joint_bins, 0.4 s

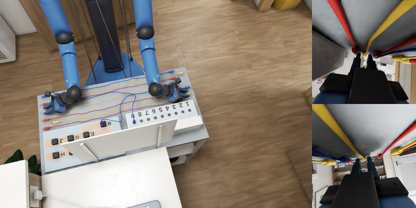R joints -1 4 83 -55 -89 -87, 459 -393 22, 0 -82 -57, 100 0 0, 22. L joints -3 16 67 -55 -88 -83, 528 376 22, 0 82 -58, -100 0 0, 22. Torso joints 720. Base. Camera 1074 27 1248, -39 12 -91, 24 97 3

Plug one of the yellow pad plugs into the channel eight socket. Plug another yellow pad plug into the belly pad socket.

130 129 124 127 131 130 0 130 130 122 128 131 130 6 128 128 128 128
